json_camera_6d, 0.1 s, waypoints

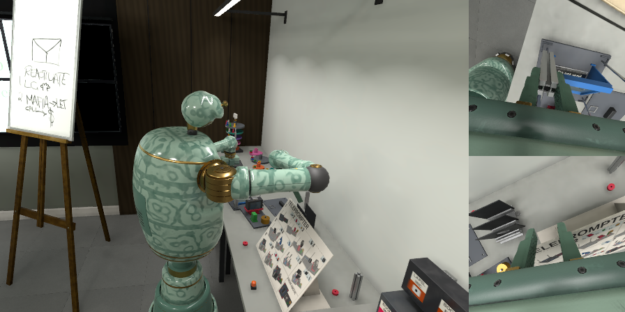R 289 187 1317, 46 83 30, 0 34 -94, 32. L -33 116 1848, -5 94 34, 94 -7 33, 22. Base. Camera 919, 4 -94 -35
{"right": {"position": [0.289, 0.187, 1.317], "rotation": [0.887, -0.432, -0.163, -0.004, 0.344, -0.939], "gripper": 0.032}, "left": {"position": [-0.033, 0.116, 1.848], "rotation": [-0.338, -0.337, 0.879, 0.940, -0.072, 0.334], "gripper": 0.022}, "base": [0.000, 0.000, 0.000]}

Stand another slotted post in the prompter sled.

{"right": {"position": [0.289, 0.187, 1.317], "rotation": [0.886, -0.433, -0.165, -0.009, 0.342, -0.940], "gripper": 0.032}, "left": {"position": [-0.033, 0.134, 1.855], "rotation": [-0.338, -0.336, 0.879, 0.940, -0.079, 0.332], "gripper": 0.000}, "base": [0.000, -0.001, -0.001]}
